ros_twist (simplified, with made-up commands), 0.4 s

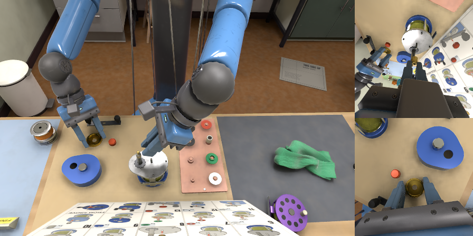R 458 -167 19, 34 32 -89, 69 -73 0, 44. L 538 22 139, 18 -53 -83, 95 32 0, 12. Base. Camera 797 94 600, -61 -3 -79, -10 99 4

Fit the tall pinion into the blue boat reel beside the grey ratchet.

right_twist: {linear: {x: 0.000, y: 0.000, z: 0.000}, angular: {x: 0.00, y: 0.00, z: 0.00}}
right_gripper: {position: 0.041}
left_twist: {linear: {x: -0.001, y: 0.001, z: -0.075}, angular: {x: 0.00, y: 0.00, z: 0.00}}
left_gripper: {position: 0.009}
cmd_vel: {linear: {x: 0.000, y: 0.000}, angular: {z: 0.000}}
